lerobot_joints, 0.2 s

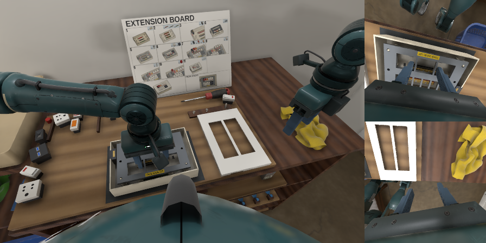R joints 88 67 -84 117 90 -94 20, 398 -294 162, 0 -1 -100, 49 -87 1, 60. L joints 85 31 -100 120 80 -82 -77, 346 79 72, 0 0 -100, -24 97 0, 58. Torso joints 380. Base. Head 0 49. Camera 108 0 505, 66 0 -75, 0 -100 0
{"right_j1.pos": 87.6, "right_j2.pos": 67.3, "right_j3.pos": -84.3, "right_j4.pos": 116.8, "right_j5.pos": 90.5, "right_j6.pos": -93.9, "right_j7.pos": 20.2, "right_grip.pos": 55, "left_j1.pos": 85.0, "left_j2.pos": 31.4, "left_j3.pos": -99.7, "left_j4.pos": 119.8, "left_j5.pos": 80.0, "left_j6.pos": -81.8, "left_j7.pos": -76.7, "left_grip.pos": 53, "t1.pos": 379.6, "forward.pos": 0.0, "left.pos": 0.0, "turn_left.pos": 0.0, "pan.pos": -0.2, "tilt.pos": 48.8}

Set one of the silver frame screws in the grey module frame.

{"right_j1.pos": 87.6, "right_j2.pos": 67.3, "right_j3.pos": -84.3, "right_j4.pos": 116.8, "right_j5.pos": 90.5, "right_j6.pos": -93.9, "right_j7.pos": 20.2, "right_grip.pos": 55, "left_j1.pos": 87.1, "left_j2.pos": 31.9, "left_j3.pos": -97.6, "left_j4.pos": 120.9, "left_j5.pos": 83.0, "left_j6.pos": -83.7, "left_j7.pos": -76.7, "left_grip.pos": 53, "t1.pos": 379.6, "forward.pos": 0.0, "left.pos": 0.1, "turn_left.pos": 0.0, "pan.pos": -0.3, "tilt.pos": 48.7}
